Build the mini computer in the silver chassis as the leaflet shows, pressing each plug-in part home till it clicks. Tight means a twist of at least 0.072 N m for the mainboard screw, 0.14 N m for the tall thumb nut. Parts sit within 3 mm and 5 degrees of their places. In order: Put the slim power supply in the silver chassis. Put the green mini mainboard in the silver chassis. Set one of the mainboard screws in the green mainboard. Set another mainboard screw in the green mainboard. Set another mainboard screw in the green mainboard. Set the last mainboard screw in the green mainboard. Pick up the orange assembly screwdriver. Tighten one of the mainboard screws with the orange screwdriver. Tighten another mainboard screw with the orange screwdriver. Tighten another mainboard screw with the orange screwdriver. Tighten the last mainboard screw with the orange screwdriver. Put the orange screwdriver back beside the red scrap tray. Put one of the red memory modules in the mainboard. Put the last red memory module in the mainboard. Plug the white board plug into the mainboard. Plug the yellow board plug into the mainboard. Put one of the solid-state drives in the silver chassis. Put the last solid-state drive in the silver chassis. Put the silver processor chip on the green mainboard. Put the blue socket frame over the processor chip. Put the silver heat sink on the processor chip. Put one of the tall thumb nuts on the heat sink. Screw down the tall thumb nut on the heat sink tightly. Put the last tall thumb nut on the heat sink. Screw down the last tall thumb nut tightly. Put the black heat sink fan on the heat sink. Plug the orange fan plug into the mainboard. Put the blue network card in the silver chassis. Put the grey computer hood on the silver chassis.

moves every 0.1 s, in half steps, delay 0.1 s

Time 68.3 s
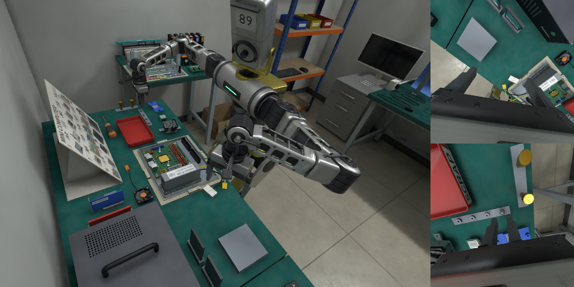C540 R424683531501600499447501585020e471614584 L528642368500600500412500547106e597607358

R500500500500500500500
hold
hold
hold
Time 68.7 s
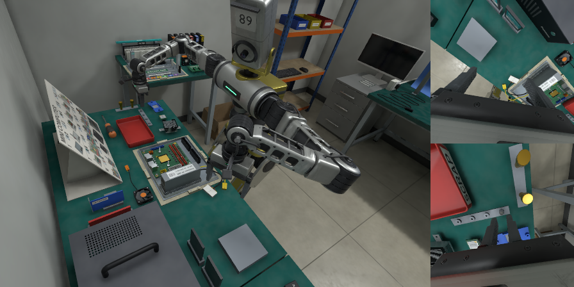C540 R424683531500600500447500585020e471614584 L528642368500600500412500547106e597607358

R499518498500498500500
R499536498
R499536498
R500528500
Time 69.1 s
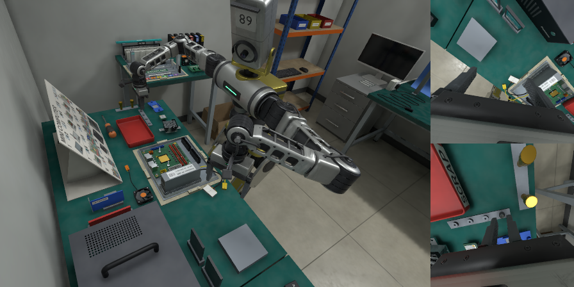C540 R424689531500600500446500584020e470614583 L528642368500600500412500547106e597607358

R500514500
hold
R500500500
R500500500500500500480
hold
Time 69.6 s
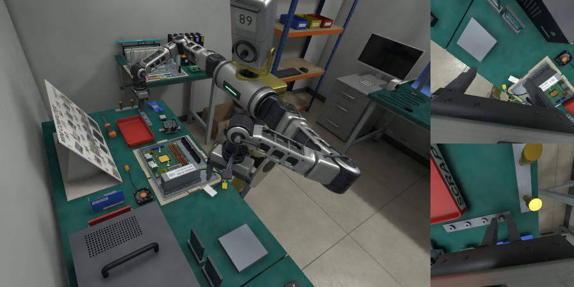C540 R424691531500600500446500584020e470615582 L528642368500600500412500547106e597607358

hold
hold
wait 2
R500482500
R501462497
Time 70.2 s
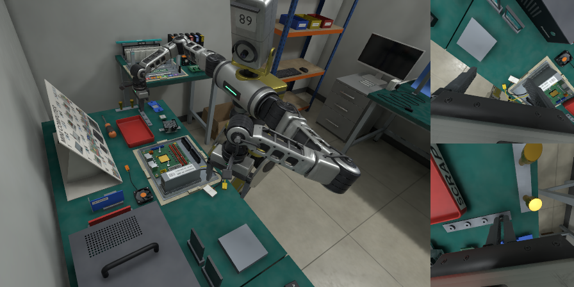C540 R424690531500600500446500584008e470614583 L528642368500600500412500547106e597607358

R506452493
R510454487
R517464478
R526474469
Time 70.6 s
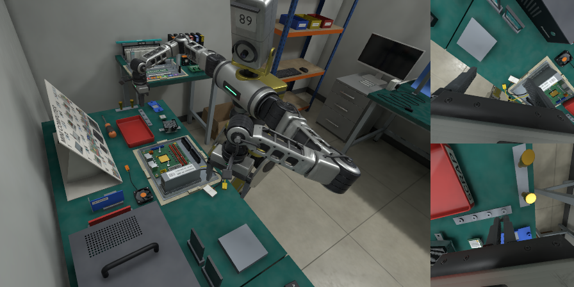C540 R426681529500600500446500584008e471614583 L528642368500600500412500547106e597607358

R535486459
R541492450
R552494438
R561494428
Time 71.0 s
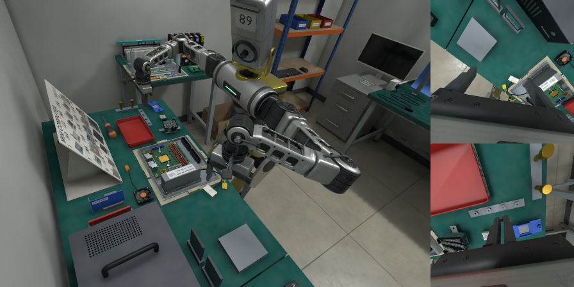C540 R434678519500600500446500584008e468614581 L528642368500600500412500547106e597607358

R565494424e461488465 Le501500502
R564492422
R564492422
R567494423
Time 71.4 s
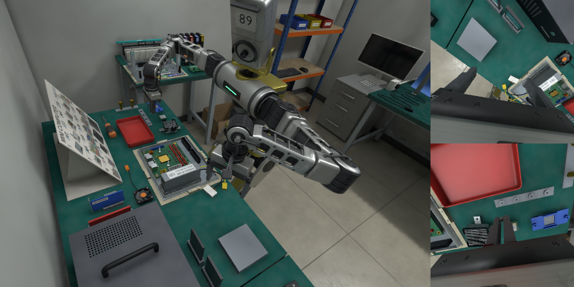C540 R448676503500600500446500584008e458611571 L528642368500600500412500547106e597607358

R564492422
R564492422
R564492422e452484408
R566494421
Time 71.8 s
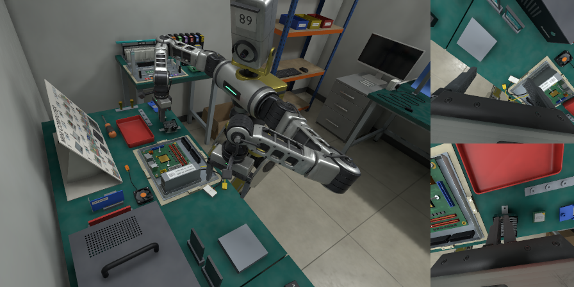C540 R462674486500600500446500584008e447609553 L528642368500600500412500547106e597607358

R564496422
R562504426
R547528443
R533552464
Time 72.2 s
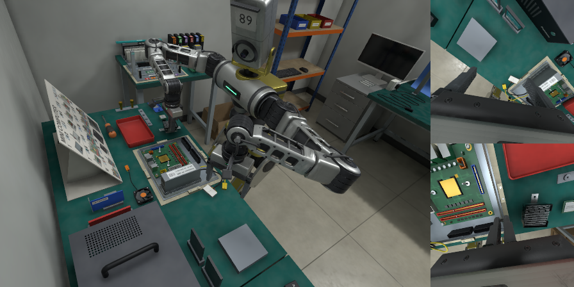C540 R476675469500600500446500584008e441610530 L528642368500600500412500547106e597607358

R514552483
R504536494
R500518500
hold
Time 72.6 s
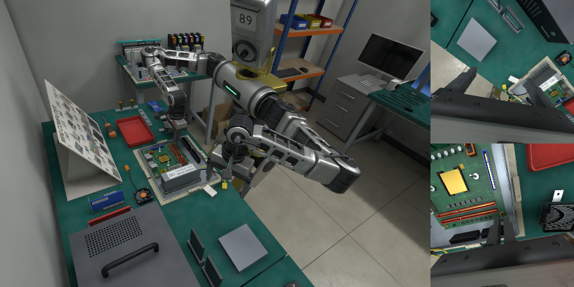C540 R479684466501600500446500584008e441615526 L528642368500600500412500547106e597607358

hold
R500500500
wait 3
R498506501
R496512502
Re500498496
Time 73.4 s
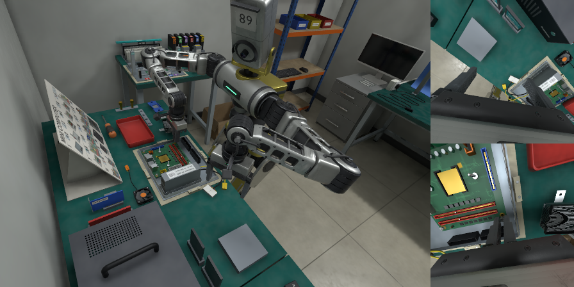C540 R479685466500600500446500584008e441616526 L528642368500600500412500547106e597607358

hold
R499500498
hold
hold
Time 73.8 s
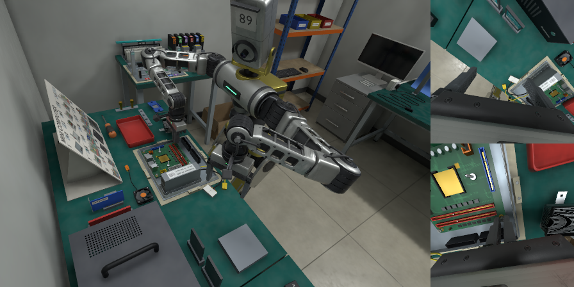C540 R478686466500600500446500584008e441615526 L528642368500600500412500547106e597607358

R502500499
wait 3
R500506500
R500510500
R500510500
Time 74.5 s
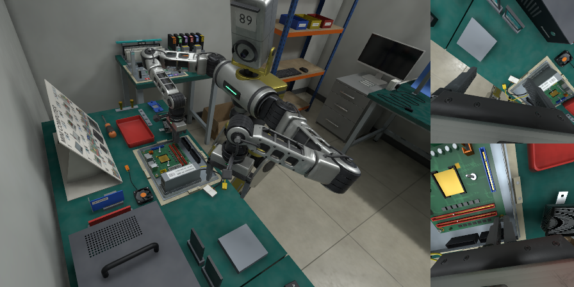C540 R478687466500600500446500584008e441616526 L528642368500600500412500547106e597607358

R500508500
hold
hold
R500502500500500500510
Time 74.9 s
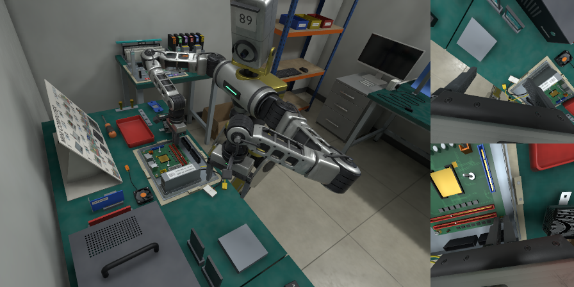C540 R478688466500600500446500584008e441617526 L528642368500600500412500547106e597607358

R500502500500500500507
hold
R500500500
R500496500
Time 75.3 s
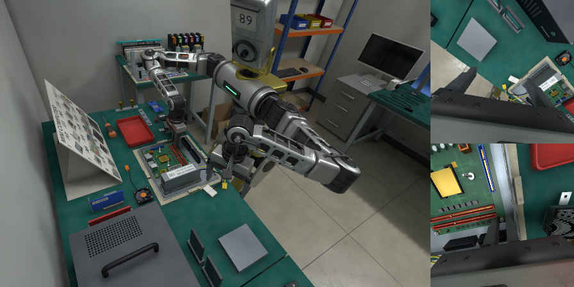C540 R479688466500600500446500584015e441617526 L528642368500600500412500547106e597607358

R500480500
R500464500
R496454502500502500500
R490452502502506499527e501466508
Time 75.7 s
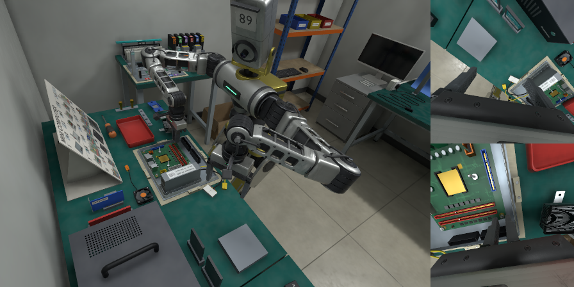C540 R478682466500600500447500585015e441613527 L528642368500600500412500547106e597607358

R476460504500514500500
R462474508500520500500
R443486514499530498500
R426494516499540498500
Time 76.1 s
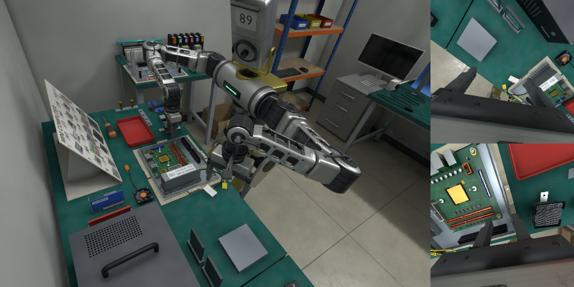C540 R470675468501600500460501592042e442609534 L528642368500600500412500547106e597606358

R413500520501548497500
R405500521501552497500
R401500523500554500500
R399500524500554500500
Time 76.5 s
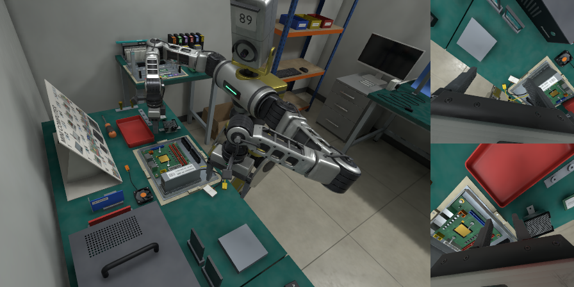C540 R450675472502600499498501600042e444610544 L528642368500600500412500547106e597606358

R399500524499554498500
R400500521499554498500
R400500521500554500500
R400498521500554500500
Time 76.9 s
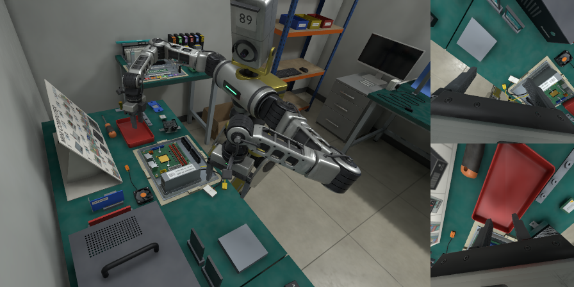C540 R428675477503600498538501593042e445611548 L528642368499600500412500547106e597606358

R400498521500554500500
R401498523499552498500e493496479
R407500521499550498500
R416498517500546500500
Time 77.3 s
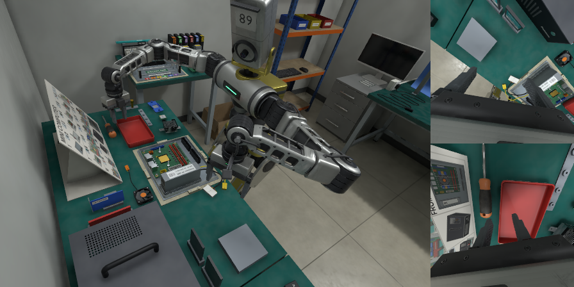C540 R407675482504600496571500571042e444611544 L528642368500600500412500547106e597607358

R438500513500534500500
R460500508500522500500
R480500504
R494500501501502502500
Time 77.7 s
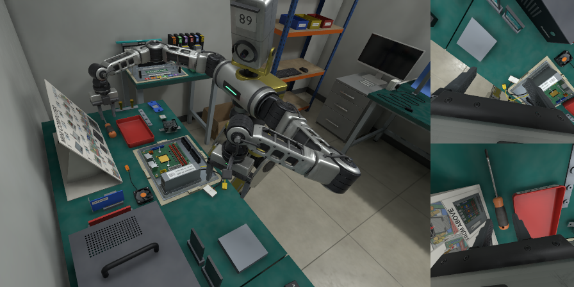C540 R397675484504600495583500556042e443611540 L528642368499600500412500547106e597607358

R500500500
hold
hold
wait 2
R499524498
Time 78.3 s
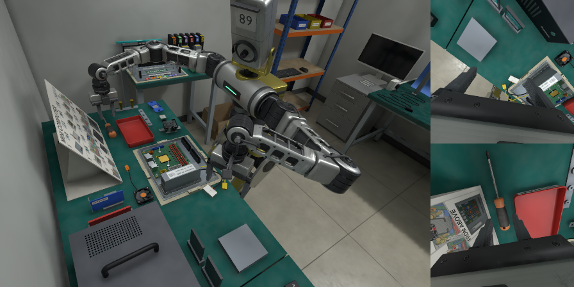C540 R397675484503600495583500556042e443611540 L528642368500600500412500547106e597607358

R497548497499502498500
R497564497
R497566499
R500558500
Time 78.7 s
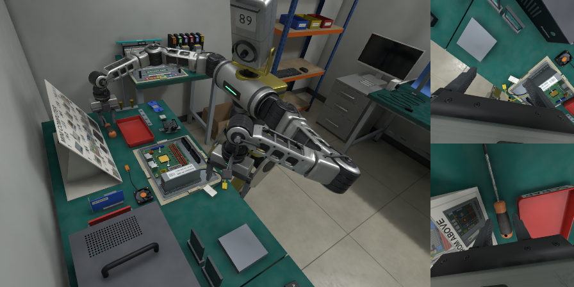C540 R396687484504600495583499556042e442617537 L528642368500600500412500547106e597607358

R500542500
R500520500
R500506500
R500500500
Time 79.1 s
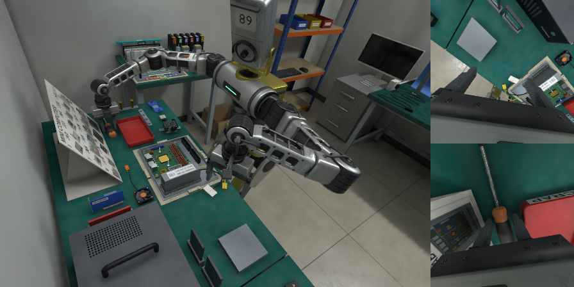C540 R396693484504600495583499556042e442619536 L528642368500600500412500547106e597607358

R500500500500500500460
R500500500500500500460
R500500500500500500469
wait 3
R500480500
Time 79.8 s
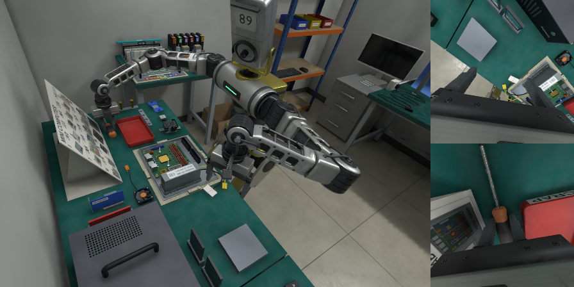C540 R396693483504600495583499556030e442619536 L528642368500600500412500547106e597607358

R502460499
R506448498
R513448494498500496500 L499500503502500499492
R524454490498500490500 L486496519507498501500
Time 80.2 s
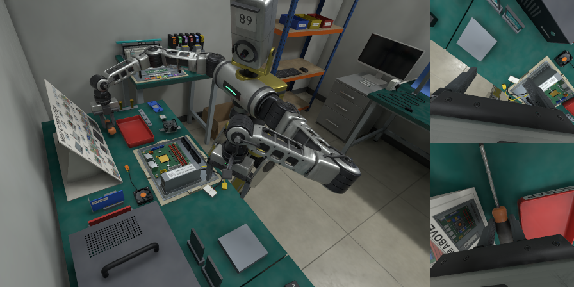C540 R397684483504600495583499556030e443615539 L528642368500600500412500547106e597607358

R536462482497500488500 L474492540514498503492
R545468478496498485500 L459486561521498504500
R556472474494498481500 L448482577527498506492
R574470464493498475500 L441480584530496509500e449484494
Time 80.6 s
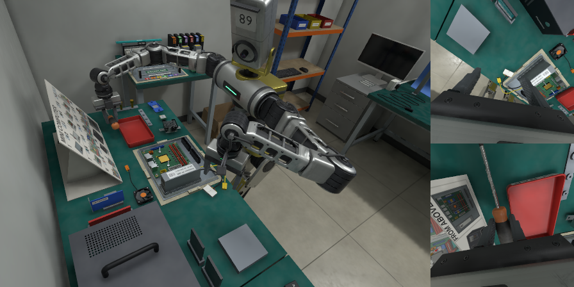C540 R406676479514599492582493556030e443613539 L521639378497599512411492545081e589605357

R588464458494496470500 L441480586530496509492e455482496
R596458454493496468500 L441480586530496509500
R596458454490498467500 L442478588532498508492
R596458454490498467500 L439478587532498508500
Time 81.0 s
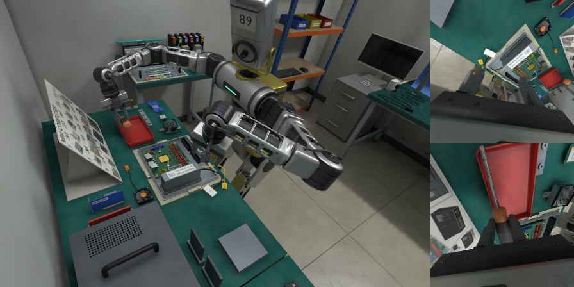C540 R425668470535593488578478559030e443613539 L508635397491594534411477539065e578602356

R596458454492496466500e498494490 L439478587532496508492
R596458454492496466500 L441478586532496508500
R596458454490498467500 L442476584530496509500
R596458454490498467500 L444478578527496508500
